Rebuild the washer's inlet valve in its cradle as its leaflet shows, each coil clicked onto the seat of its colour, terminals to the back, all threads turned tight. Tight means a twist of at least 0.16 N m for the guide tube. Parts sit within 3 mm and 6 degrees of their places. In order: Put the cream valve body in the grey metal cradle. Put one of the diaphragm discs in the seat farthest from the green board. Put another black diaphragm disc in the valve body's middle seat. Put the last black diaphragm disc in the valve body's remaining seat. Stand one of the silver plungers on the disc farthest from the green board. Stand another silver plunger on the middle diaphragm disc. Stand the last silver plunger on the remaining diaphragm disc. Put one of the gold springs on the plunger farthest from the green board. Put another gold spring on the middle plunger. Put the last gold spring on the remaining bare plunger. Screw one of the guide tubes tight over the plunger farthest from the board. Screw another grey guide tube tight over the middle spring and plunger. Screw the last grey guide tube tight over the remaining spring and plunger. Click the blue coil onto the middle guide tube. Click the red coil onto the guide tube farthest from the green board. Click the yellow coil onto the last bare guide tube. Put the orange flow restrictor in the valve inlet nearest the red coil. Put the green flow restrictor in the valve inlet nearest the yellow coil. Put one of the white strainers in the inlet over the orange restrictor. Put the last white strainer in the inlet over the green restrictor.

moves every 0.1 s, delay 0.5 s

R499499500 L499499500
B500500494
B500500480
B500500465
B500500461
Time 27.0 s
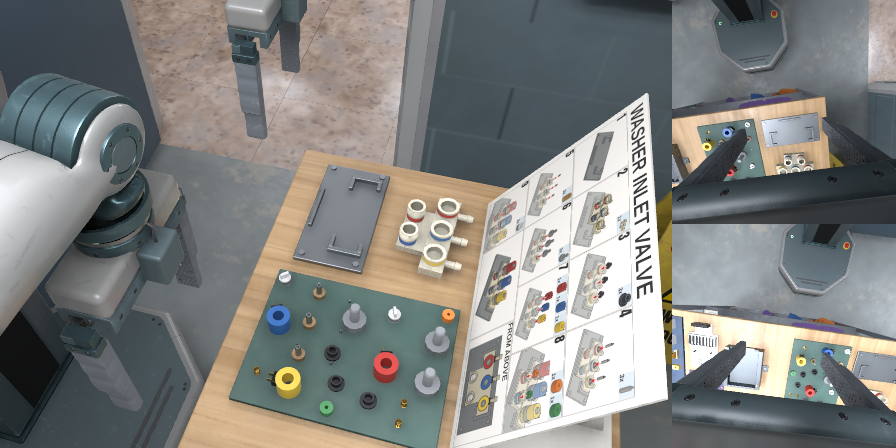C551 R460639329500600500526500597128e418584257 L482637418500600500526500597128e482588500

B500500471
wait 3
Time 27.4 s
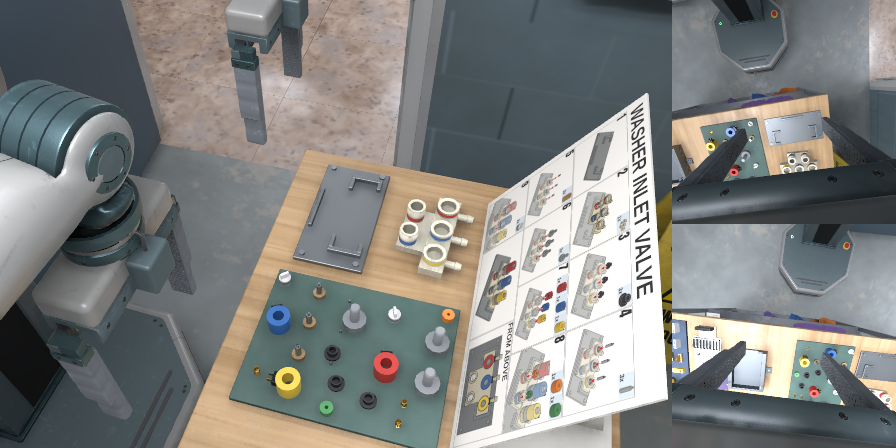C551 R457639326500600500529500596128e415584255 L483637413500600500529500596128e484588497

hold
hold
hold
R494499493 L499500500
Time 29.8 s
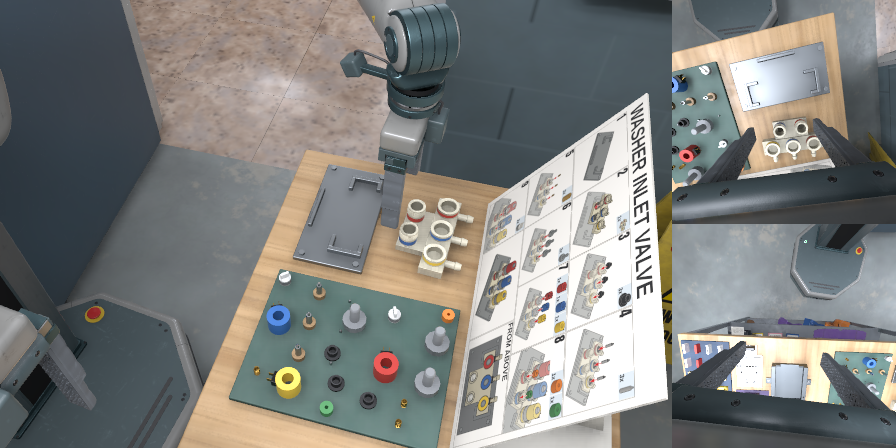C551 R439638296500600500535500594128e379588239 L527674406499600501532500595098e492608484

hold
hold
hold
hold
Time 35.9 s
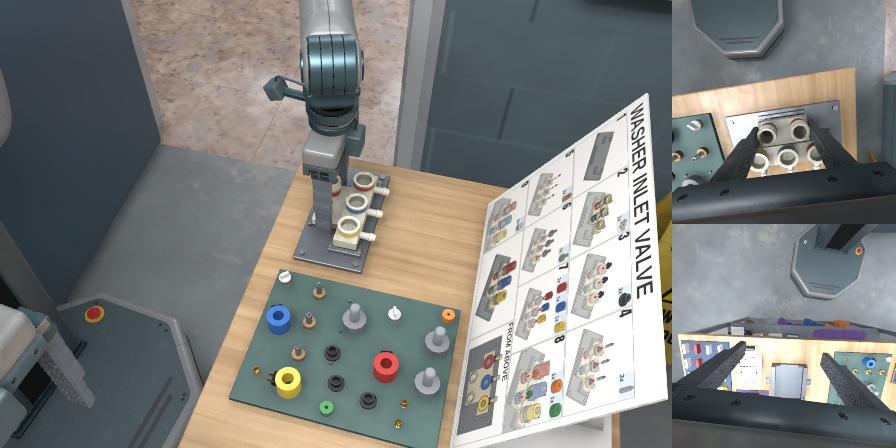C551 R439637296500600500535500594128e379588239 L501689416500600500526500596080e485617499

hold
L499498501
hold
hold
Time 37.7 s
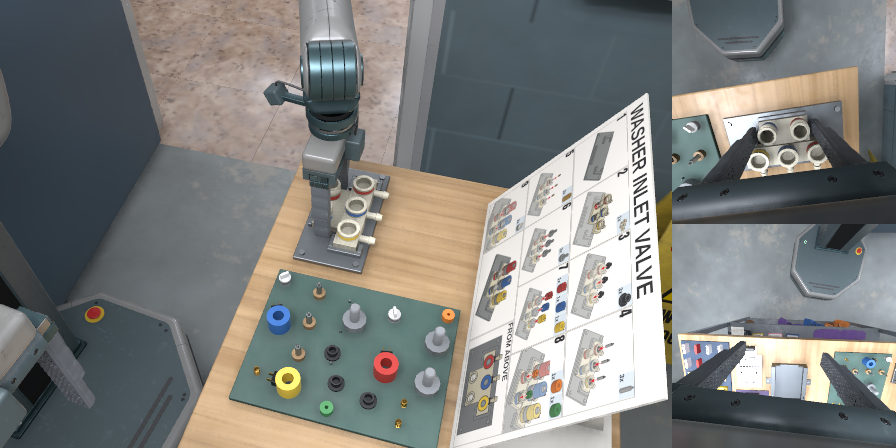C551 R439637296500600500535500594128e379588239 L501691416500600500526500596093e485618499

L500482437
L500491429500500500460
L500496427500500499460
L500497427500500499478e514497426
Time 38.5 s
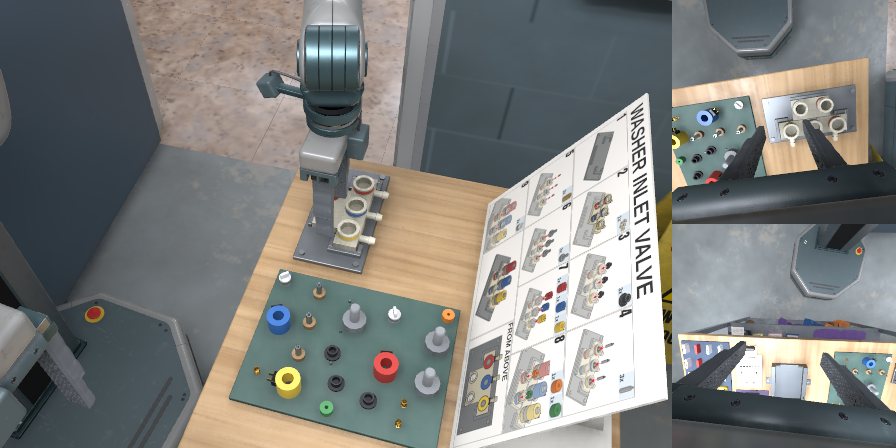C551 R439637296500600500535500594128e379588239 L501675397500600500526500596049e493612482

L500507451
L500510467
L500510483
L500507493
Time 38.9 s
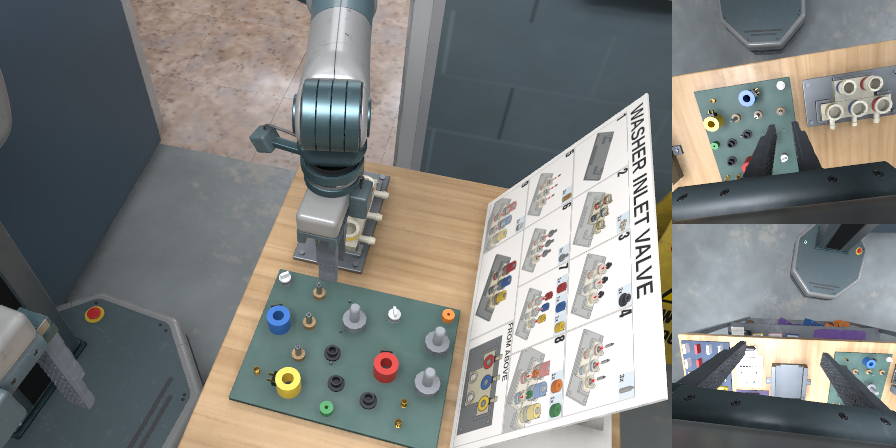C551 R439637296500600500535500594128e379588239 L501674373500600501526500597027e497611458

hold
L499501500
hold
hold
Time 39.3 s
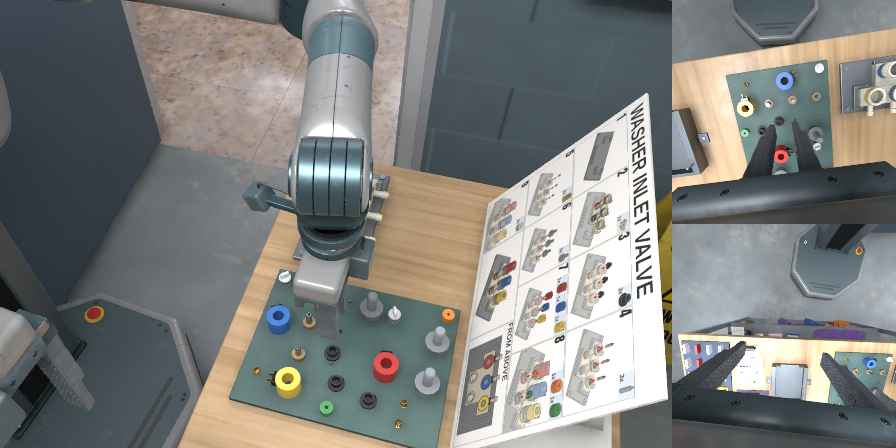C551 R439637296500600500535500594128e379588239 L502676355500600501525499597027e496611440

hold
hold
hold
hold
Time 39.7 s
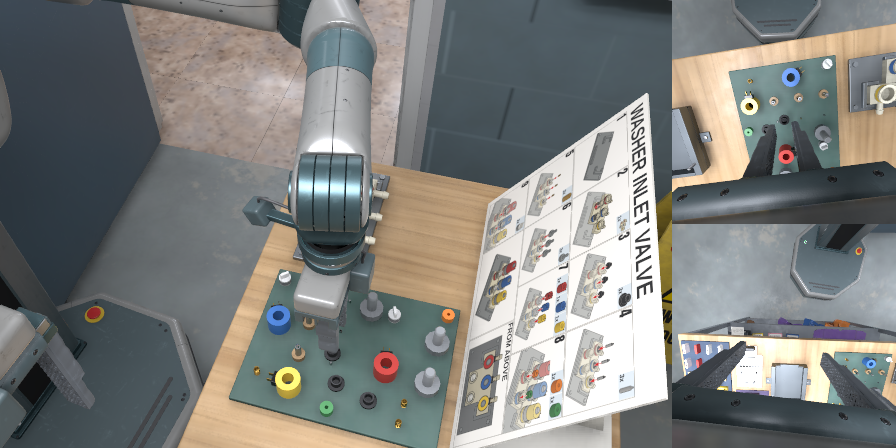C551 R439637296500600500535500594128e379588239 L502678353501600500525500597027e496613438

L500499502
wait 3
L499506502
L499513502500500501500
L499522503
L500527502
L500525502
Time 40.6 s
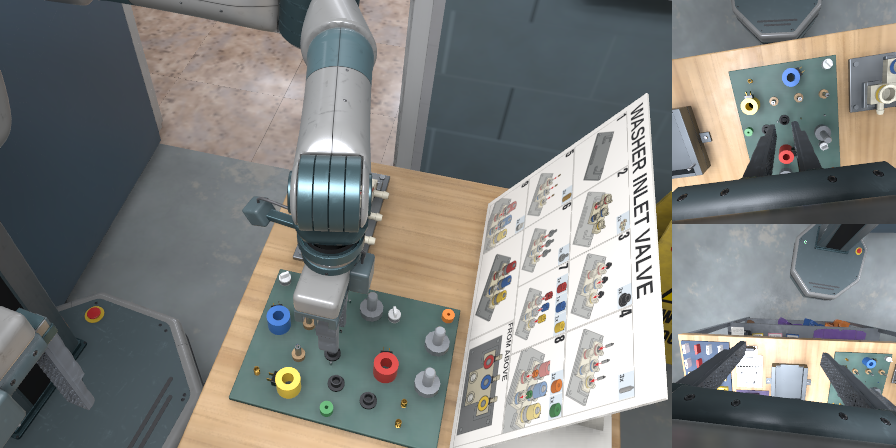C551 R439637296500600500535500594128e379588239 L502678353501600500525500597027e496613438

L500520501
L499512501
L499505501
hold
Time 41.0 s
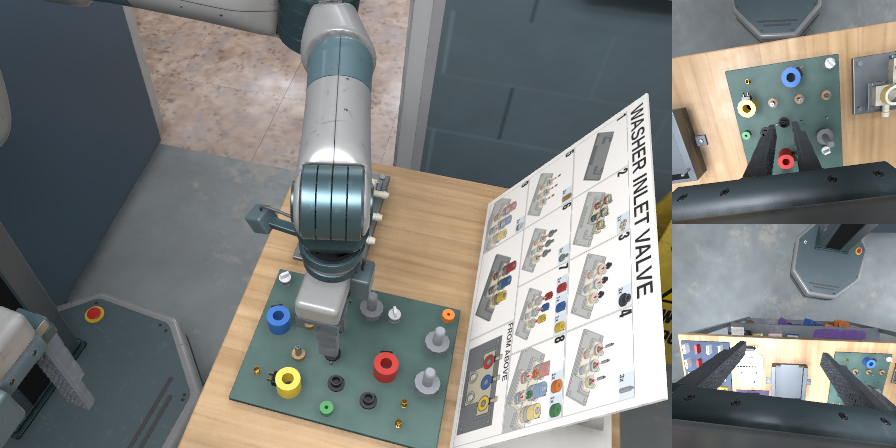C551 R439637296500600500535500594128e379588239 L502683353500600500525500597027e495615438

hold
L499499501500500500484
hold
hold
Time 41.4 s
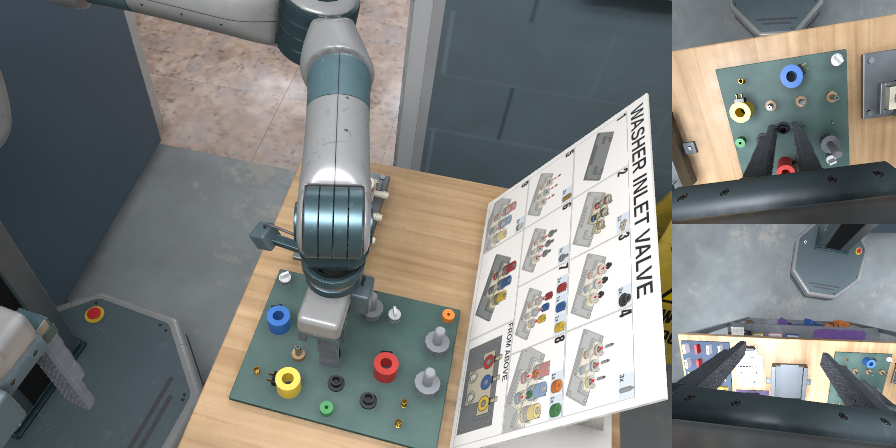C551 R439637296500600500535500594128e379588239 L502690353500600500525500597027e495619438

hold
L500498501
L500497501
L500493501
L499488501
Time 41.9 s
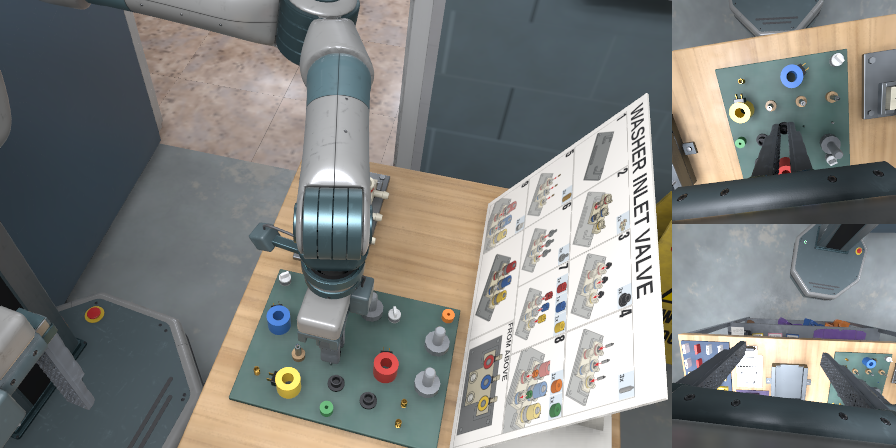C551 R439637296500600500535500594128e379588239 L502690353500600500525500597013e495619438

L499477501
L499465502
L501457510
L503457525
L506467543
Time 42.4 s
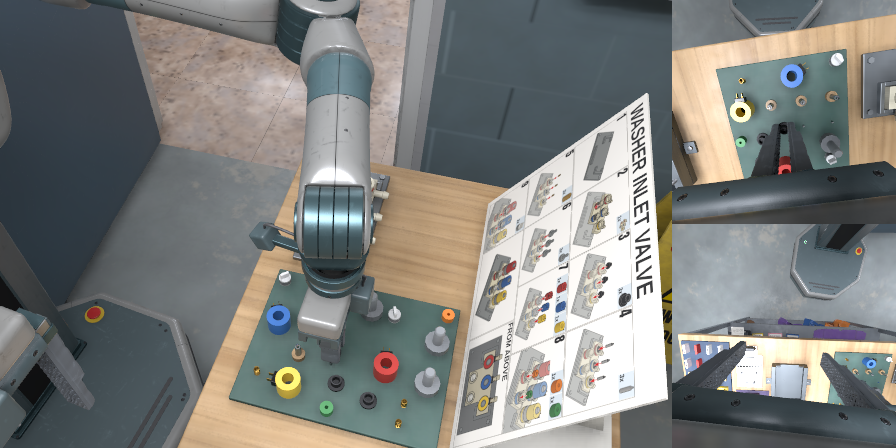C551 R439637296500600500535500594128e379588239 L502689353500600500525500597014e495619438

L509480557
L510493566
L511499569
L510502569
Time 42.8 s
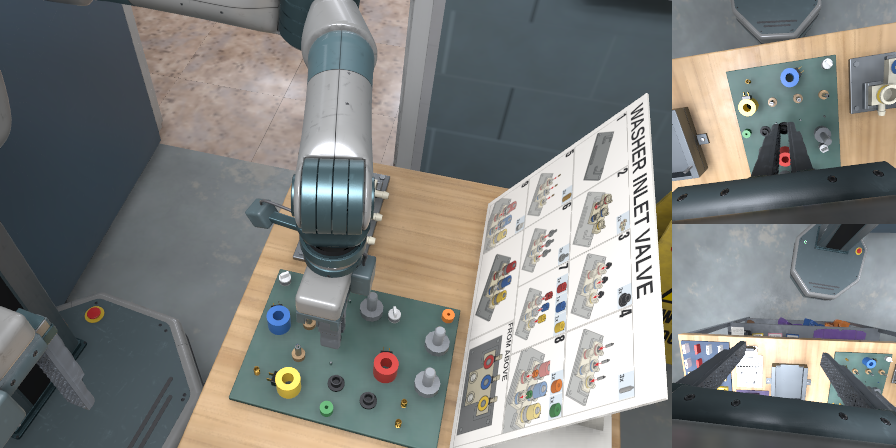C551 R439637296500600500535500594128e379588239 L502678354500600500525500597014e496614438

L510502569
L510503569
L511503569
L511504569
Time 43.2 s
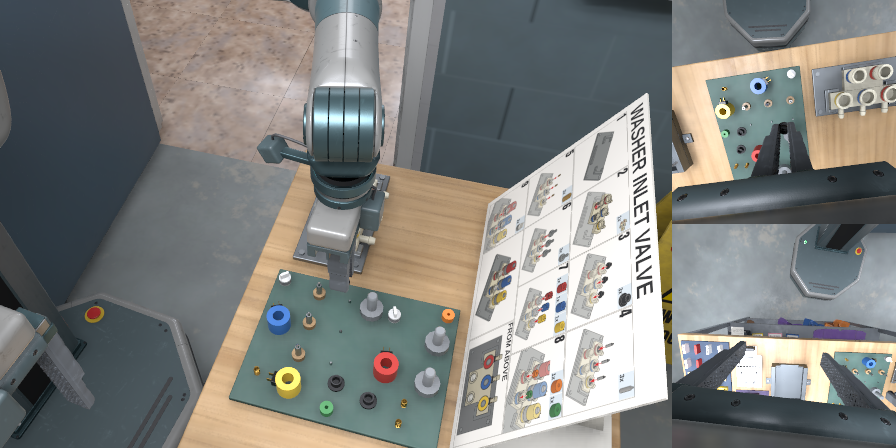C551 R439637296500600500535500594128e379588239 L505672372500600500525500597014e497609454

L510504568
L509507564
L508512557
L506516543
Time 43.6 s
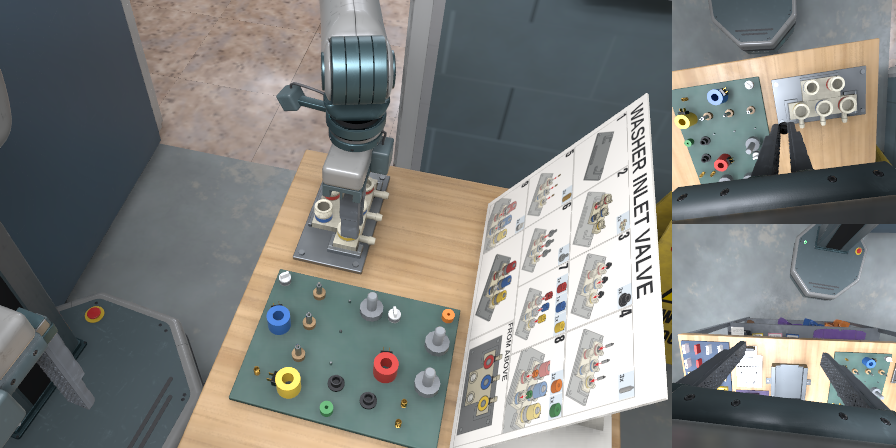C551 R439637296500600500535500594128e378588239 L509673394500600499526501597014e494610476

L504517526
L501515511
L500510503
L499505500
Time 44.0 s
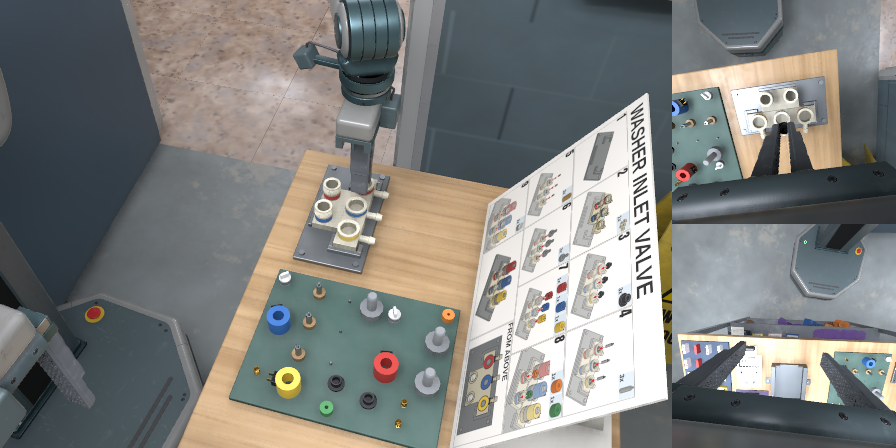C551 R439637296500600500535500594128e379588239 L512675416500600499525501597014e488610496

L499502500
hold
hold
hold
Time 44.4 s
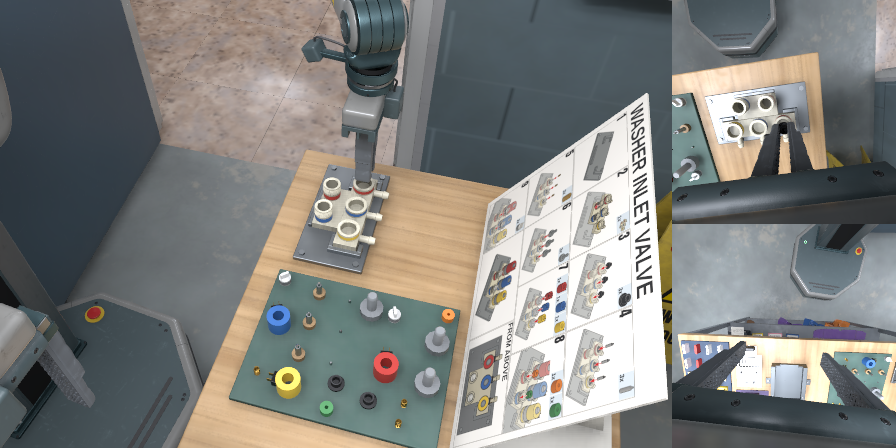C551 R439637296500600500535500594128e379588239 L514680425499600500525500597014e483613505

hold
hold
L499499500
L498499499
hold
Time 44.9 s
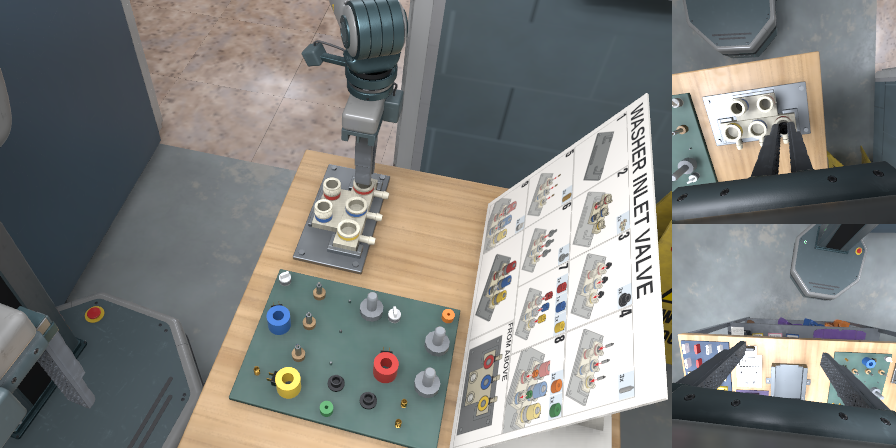C551 R439637296500600500535500594128e379588239 L514681425500600500525500597014e483613505

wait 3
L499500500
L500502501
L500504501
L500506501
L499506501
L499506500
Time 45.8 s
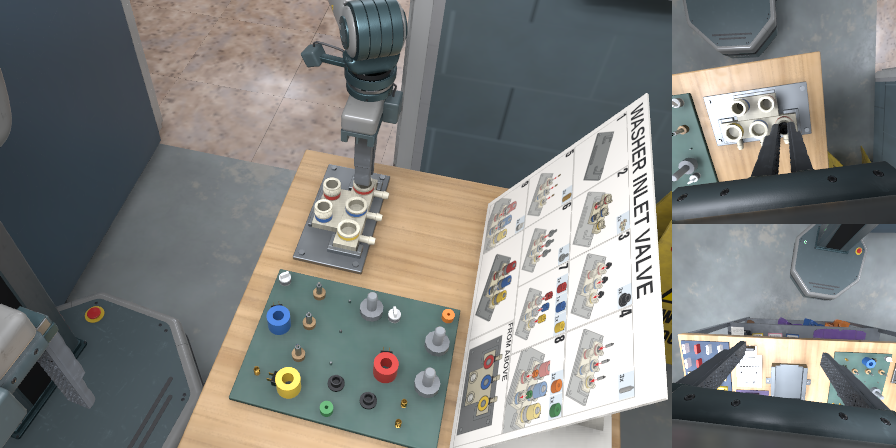C551 R439637296500600500535500594128e379588239 L513681425500600500525500597014e483613504

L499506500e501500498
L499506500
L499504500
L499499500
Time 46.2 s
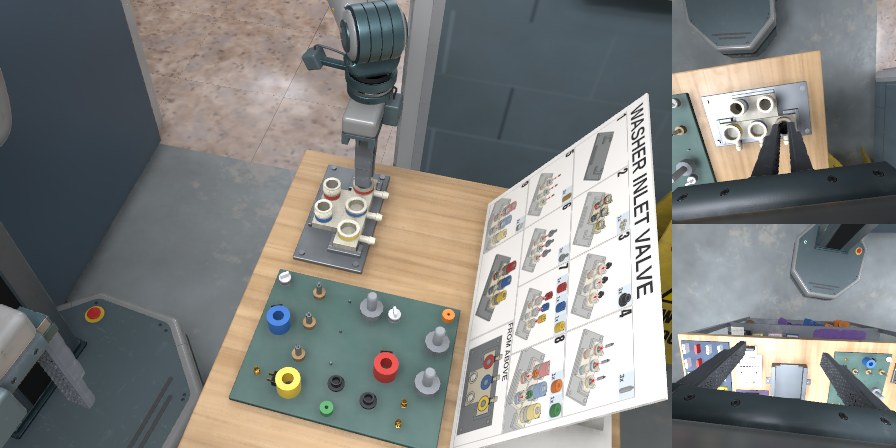C551 R439637296500600500535500594128e379588239 L514683425500600500525500597014e483614504

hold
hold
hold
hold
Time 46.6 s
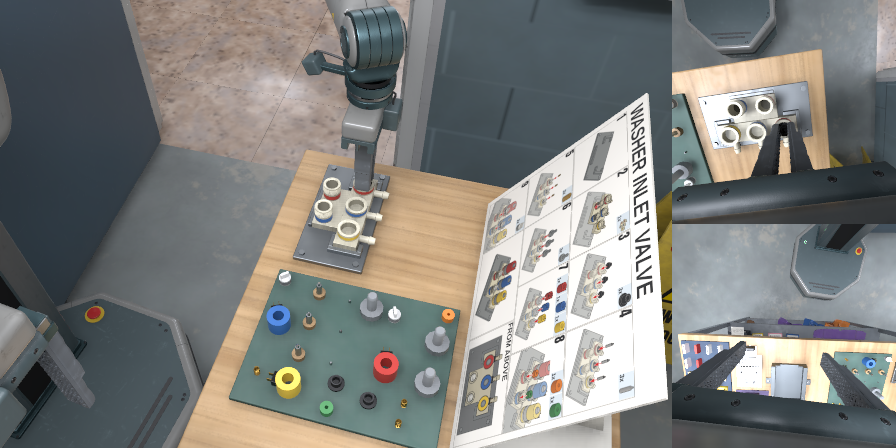C551 R439637296500600500535500594128e379588239 L514685425500600500525500597014e483614504

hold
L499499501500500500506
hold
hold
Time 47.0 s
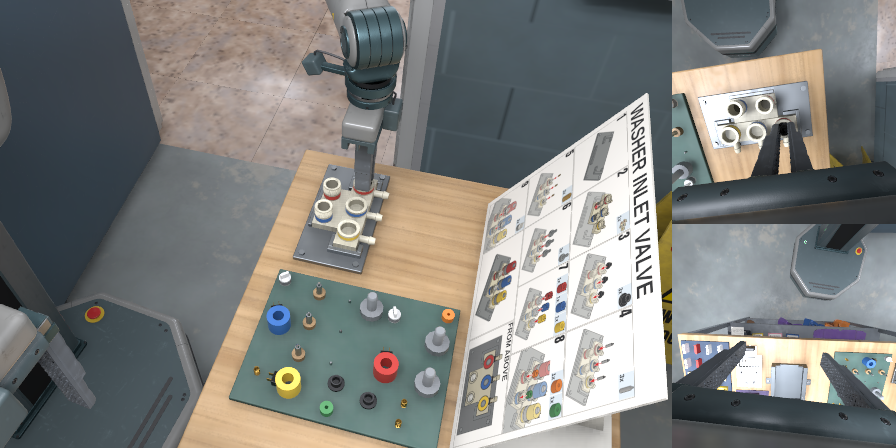C551 R439637296500600500535500594128e379588239 L514685425500600500525500597014e483614504

hold
L499497500
L499493500
L499487500
L498481493
L497474483
L495475466
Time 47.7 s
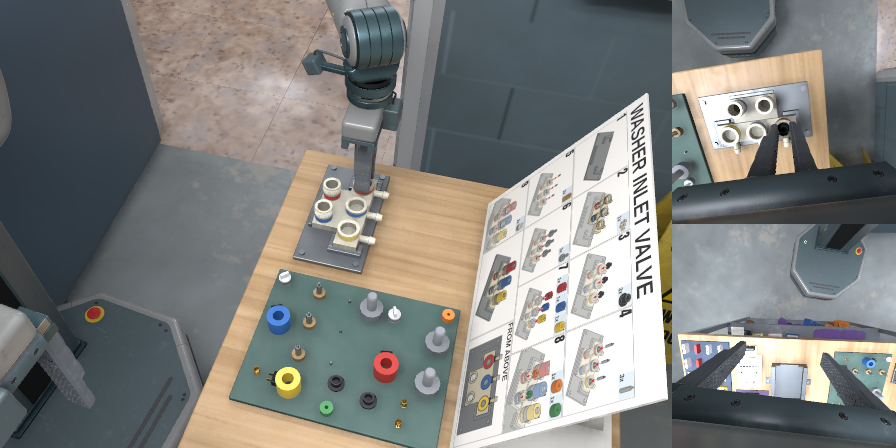C551 R439637296500600500535500594128e379588239 L514685425500600500525500597020e483614504

L493480451
L491489439
L490494434500500499503
L490497433
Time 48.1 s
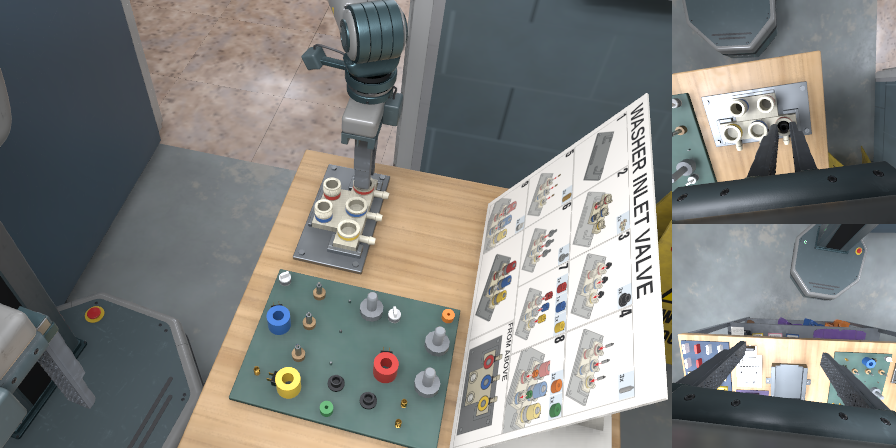C551 R439637296500600500535500594128e379588239 L514682425500600500525500597020e483613504

L489498433500500499503
L489498433
L489498433
L490498433
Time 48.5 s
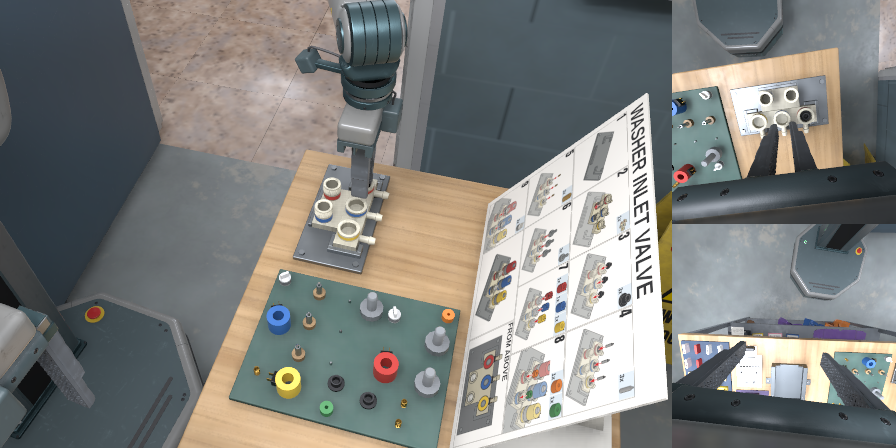C551 R439637296500600500535500594128e379588239 L512675411499600500525500597020e489611493

L490498433
L490499433
L490499433
L491501437
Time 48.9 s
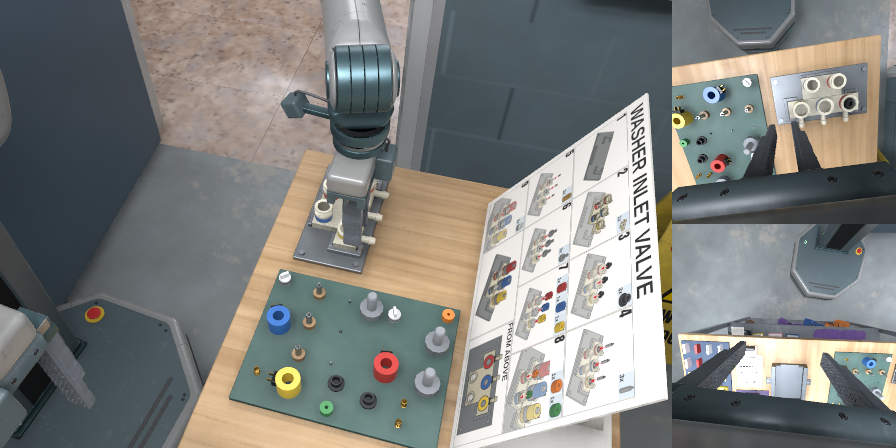C551 R439637296500600500535500594128e379588239 L509674388500600501525499597026e495612472

L492504444
L493507457
L495509471
L497508485
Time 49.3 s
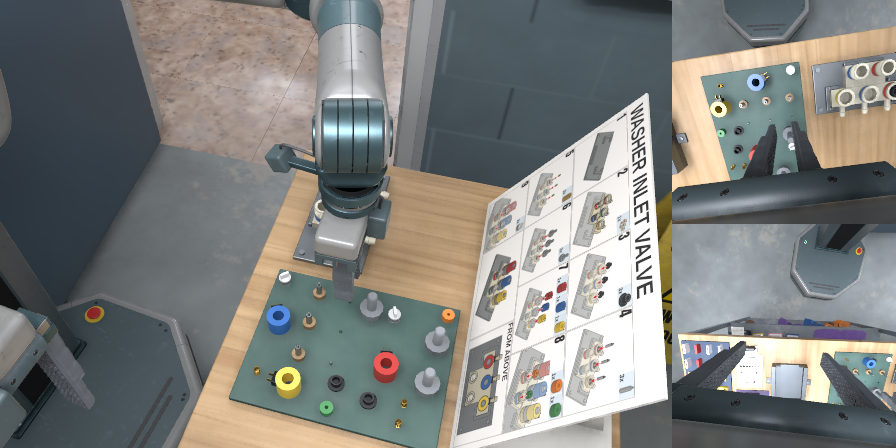C551 R439637296500600500535500594128e379588239 L506674366500600501525499597026e497612450

L499506494
hold
L499502500
L499500501
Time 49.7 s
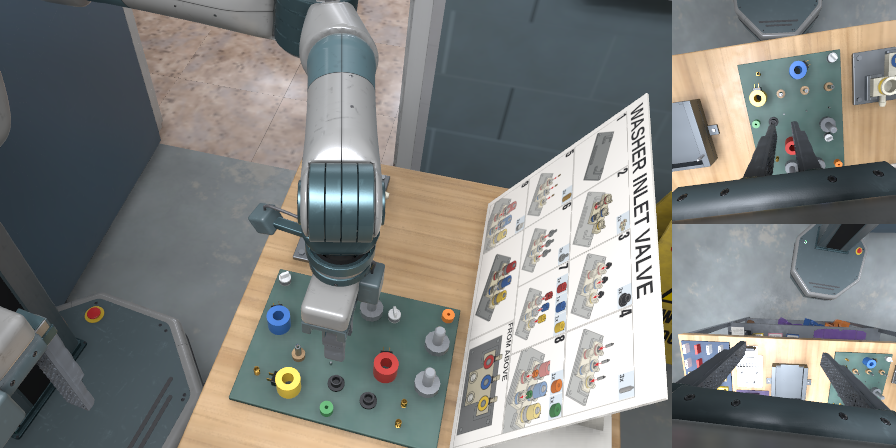C551 R439637296500600500535500594128e379588239 L503676346500600501525499597026e494612430

hold
hold
hold
hold
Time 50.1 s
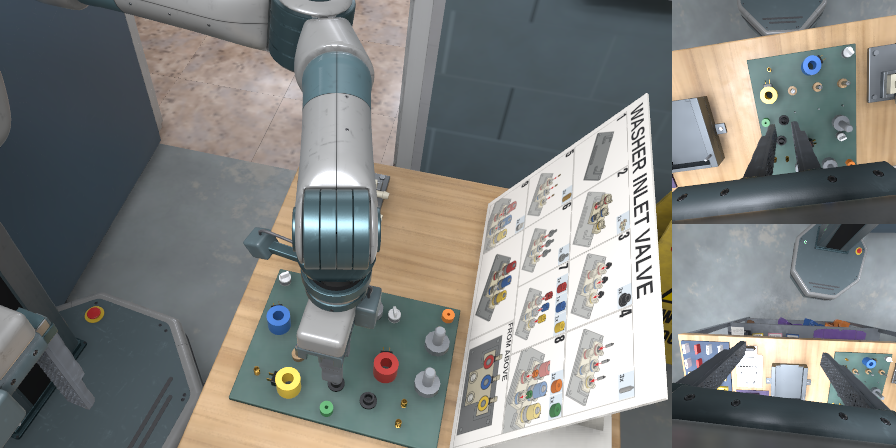C551 R439637296500600500535500594128e379588239 L503678342500600501525499597026e493613426

L500499502
L500499503
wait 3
L499500501
L499506500
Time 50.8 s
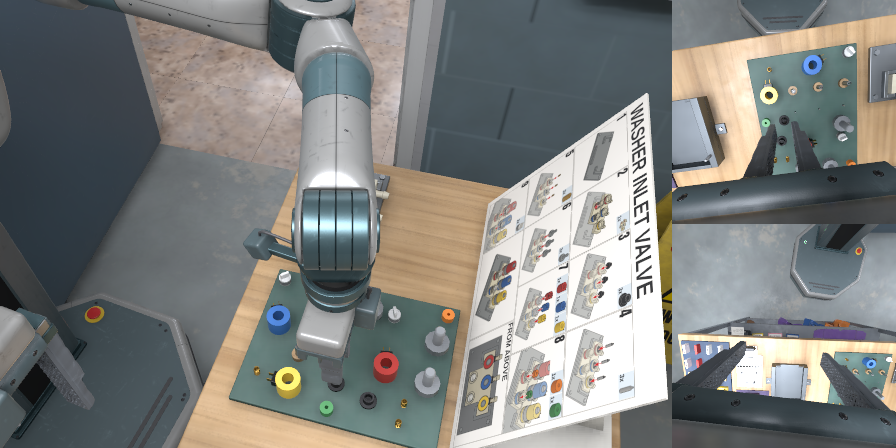C551 R439637296500600500535500594128e379588239 L503678342500600500525500597026e493613427

L499513500499501501500
L499521500
L500526501
L500525502500500500500
L499520501
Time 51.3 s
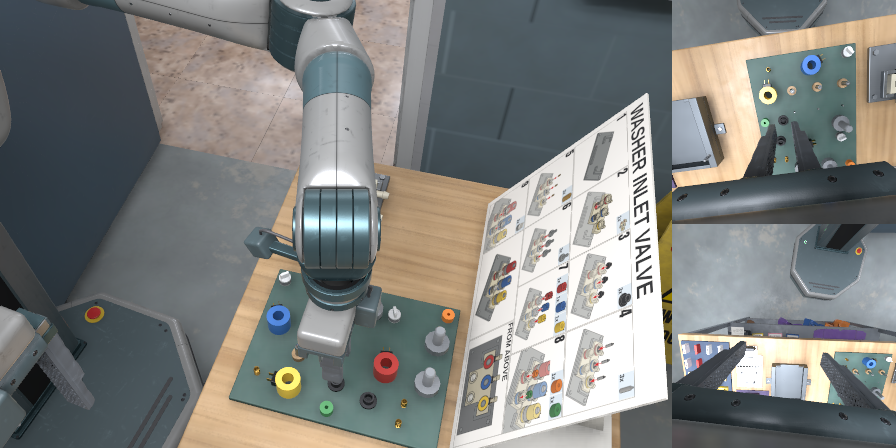C551 R439637296500600500535500594128e379588239 L503678342500600500525500597026e493613427

L499511501
hold
hold
hold
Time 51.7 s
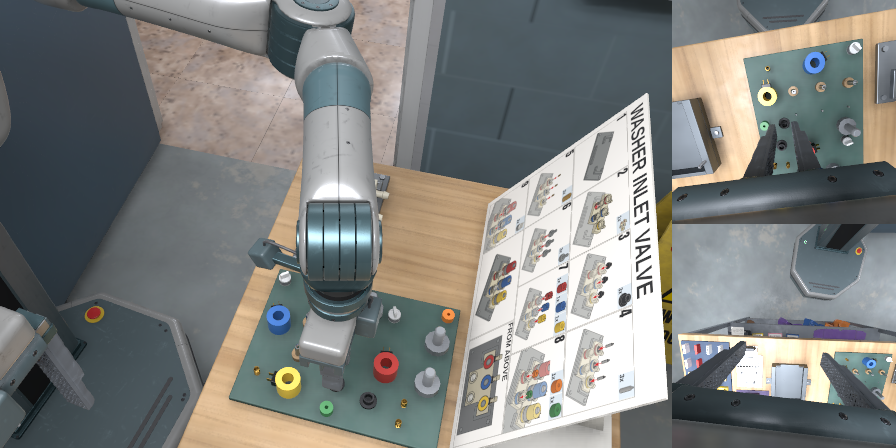C551 R439637296500600500535500594128e379588239 L503684342499600500526500597026e493617427

L499500501500500500485
hold
hold
hold
